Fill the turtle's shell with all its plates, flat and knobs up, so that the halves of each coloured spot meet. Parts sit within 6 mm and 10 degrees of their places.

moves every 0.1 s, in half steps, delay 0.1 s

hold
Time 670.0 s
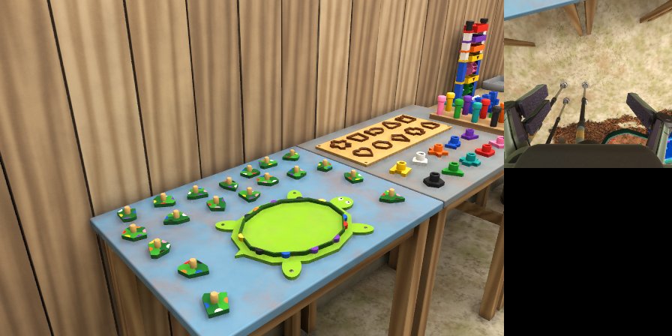C524 R639570428500600500588500547120e709529374

Re502510508
Re504524518
Re505528519
hold
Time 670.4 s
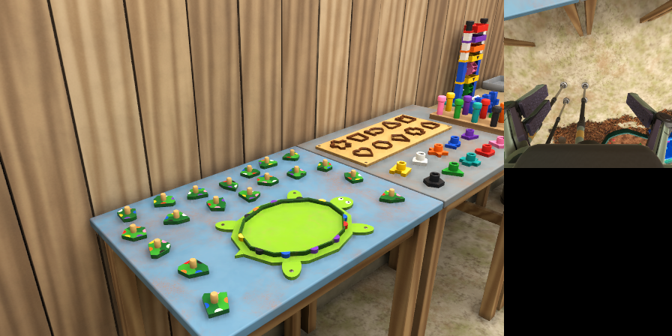C524 R639570428500600500588500547120e709531376

hold
hold
B505502503
B516506508
B530511515
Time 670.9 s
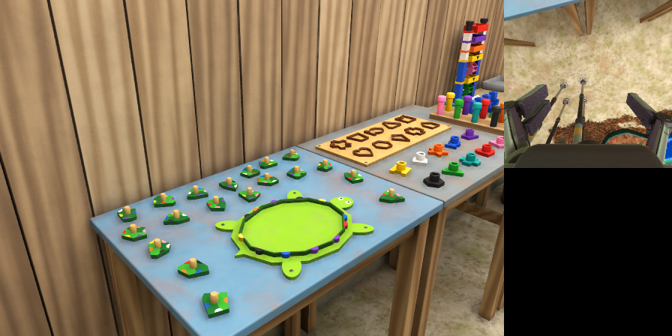C524 R639570428500600500588500548120e709533377

B542517522
B551521527
B557523529
B561524531
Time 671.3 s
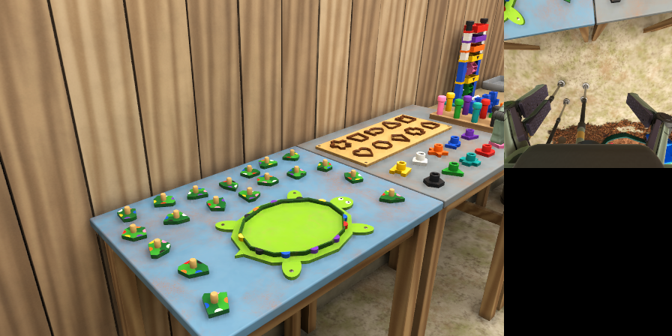C524 R619570438500600500585500552120e692533391

B559524530
B554522528
B548520525
B537515520
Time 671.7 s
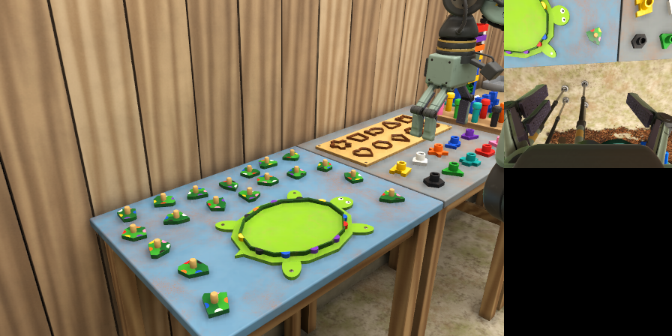C524 R586570450500600500580500560120e663533410

B524509513
hold
hold
hold
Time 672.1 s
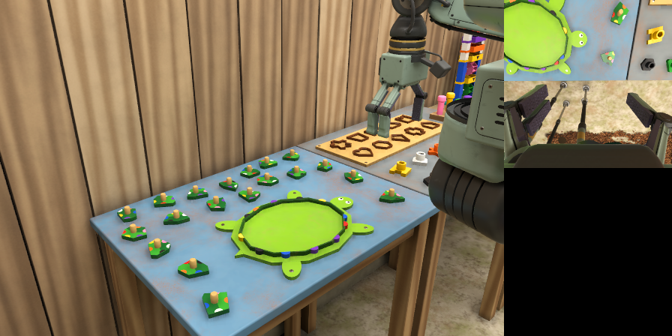C524 R570570455501600500578500563120e649533418

hold
hold
hold
hold
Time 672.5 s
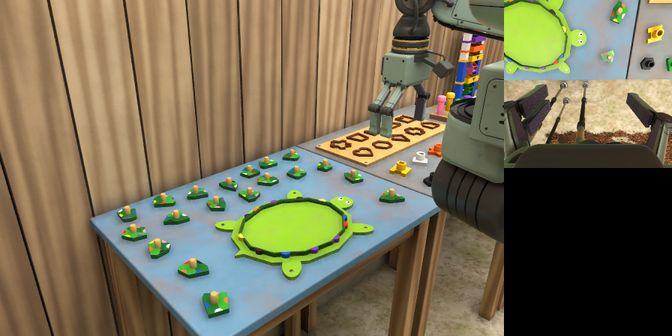C524 R571570455500600500578500563120e650533418

R503518512500508500460
R508538525500518500460
R514566542500530500460
R517588554500540500460e505522505
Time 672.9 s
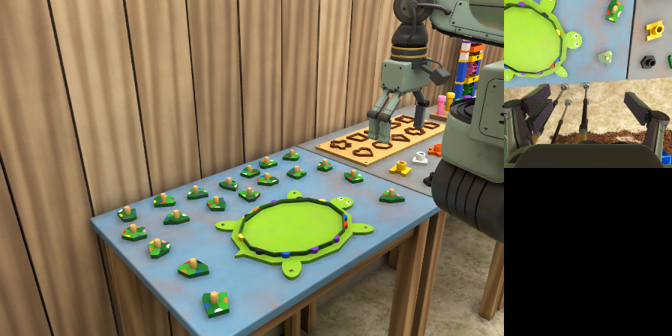C524 R572575458500600500583500556111e650535418

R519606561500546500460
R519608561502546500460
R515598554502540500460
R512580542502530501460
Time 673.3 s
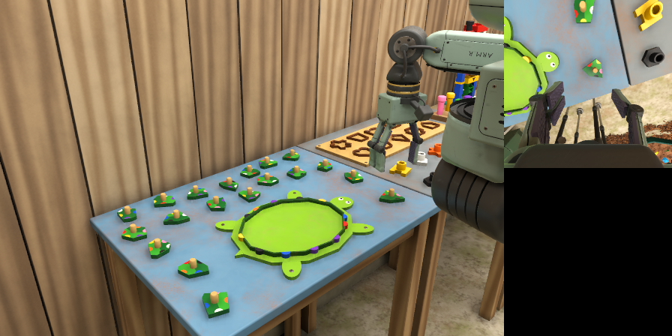C524 R576596470500600499596500528075e651540421

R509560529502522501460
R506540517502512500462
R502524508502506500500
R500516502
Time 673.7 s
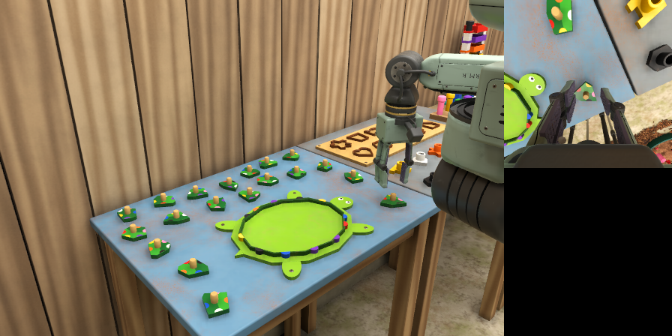C524 R578608476500600500599500515039e651546423

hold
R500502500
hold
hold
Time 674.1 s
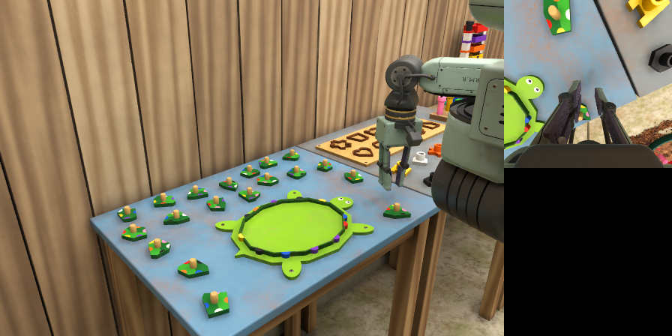C524 R578609476500600500599500514023e651547423

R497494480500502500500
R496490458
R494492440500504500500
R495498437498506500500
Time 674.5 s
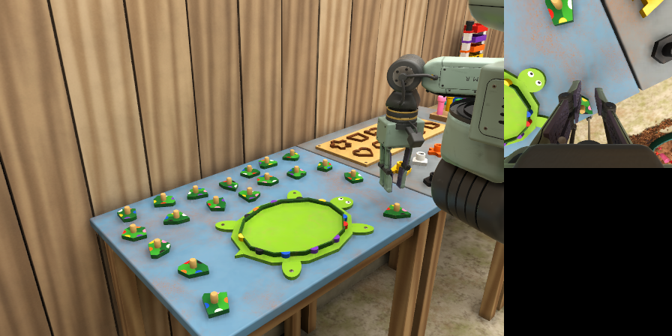C524 R577608470500600501599500513023e652546421

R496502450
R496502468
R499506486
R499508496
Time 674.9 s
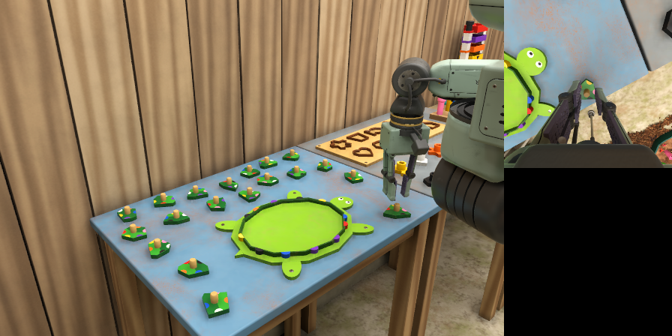C524 R576608461500600500599500511023e655545416

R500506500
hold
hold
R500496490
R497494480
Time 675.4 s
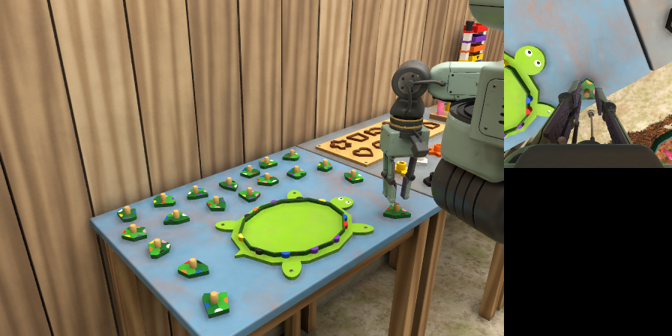C524 R576609461500600500599500511023e655546416

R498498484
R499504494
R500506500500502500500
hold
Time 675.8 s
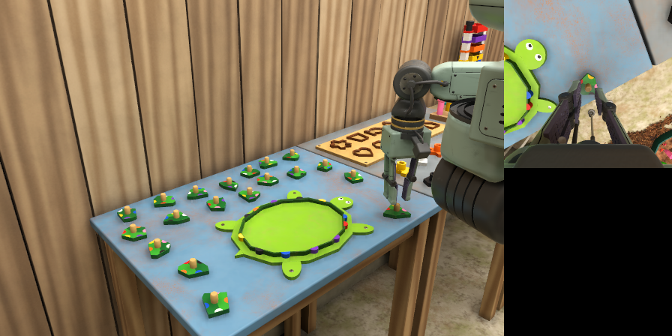C524 R576609458500600500599500511023e655546415

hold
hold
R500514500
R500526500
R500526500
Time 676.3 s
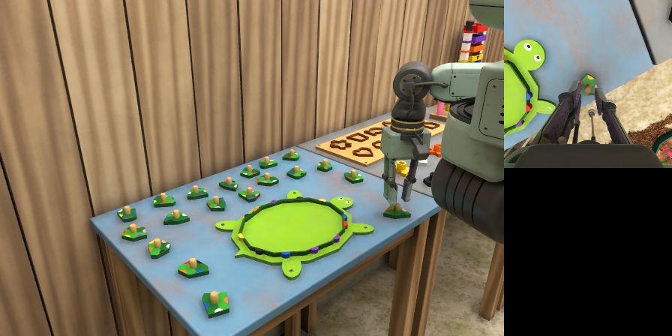C524 R576610458500600500599500510023e656546415

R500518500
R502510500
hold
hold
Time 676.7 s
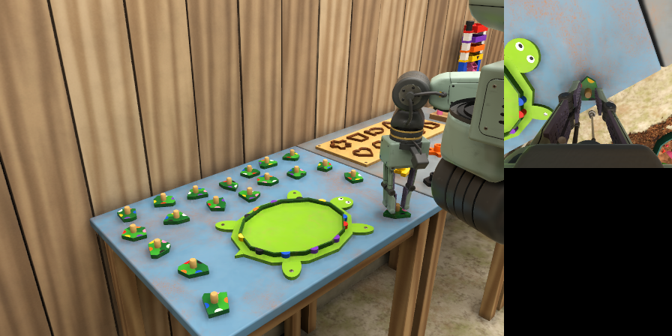C524 R576614458500600500599500510023e656548416

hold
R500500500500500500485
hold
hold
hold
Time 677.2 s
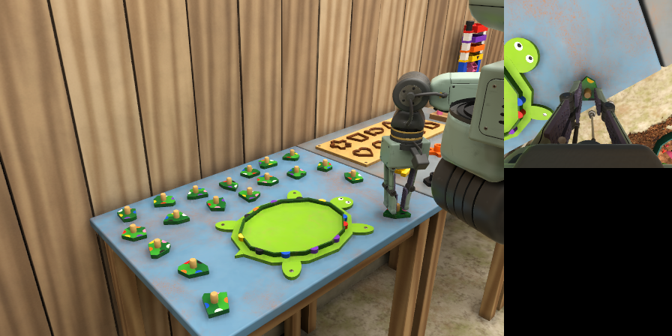C524 R576614458500600500599500510018e656548416

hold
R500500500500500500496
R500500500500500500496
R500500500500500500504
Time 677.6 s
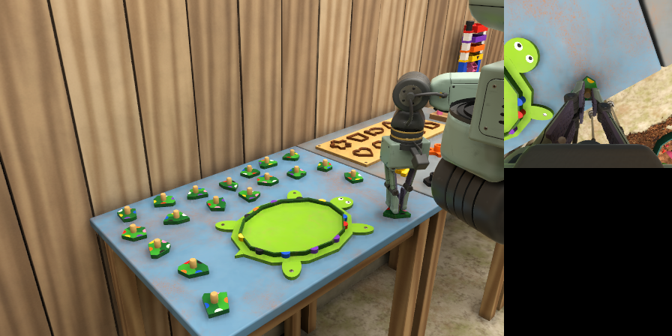C524 R576614458500600500599500510011e656548416

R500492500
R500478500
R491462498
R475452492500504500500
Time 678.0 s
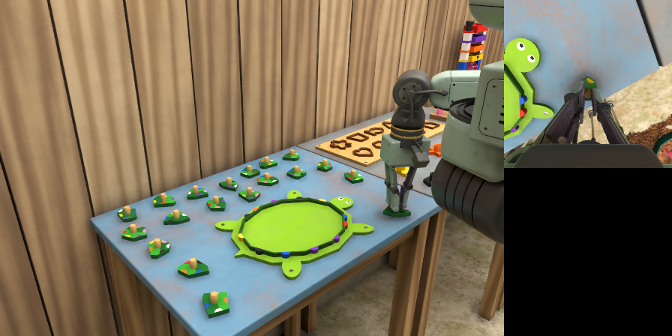C524 R576612458500600500599500510010e656547415

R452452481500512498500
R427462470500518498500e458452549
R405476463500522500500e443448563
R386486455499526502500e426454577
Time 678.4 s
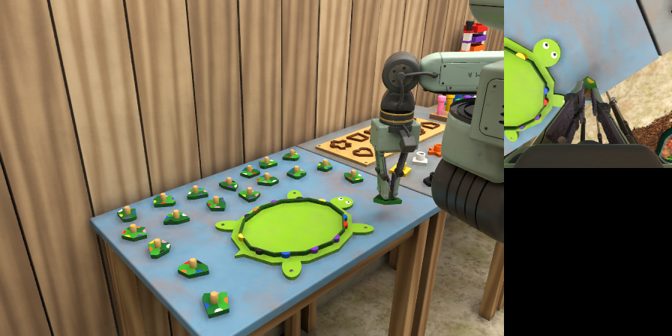C524 R567603455501600500600499503010e651540421

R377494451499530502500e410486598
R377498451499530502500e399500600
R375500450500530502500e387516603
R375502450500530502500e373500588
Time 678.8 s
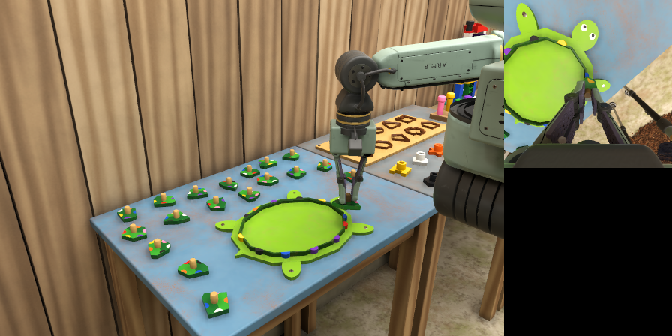C524 R543601445501600500599499483010e632534440

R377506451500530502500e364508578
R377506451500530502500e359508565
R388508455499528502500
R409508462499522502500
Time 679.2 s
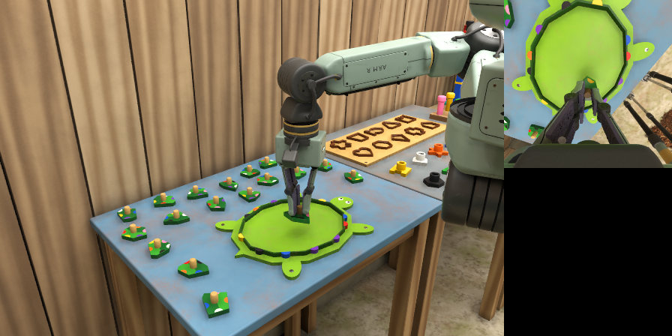C524 R517602435501600500593499463010e604535457

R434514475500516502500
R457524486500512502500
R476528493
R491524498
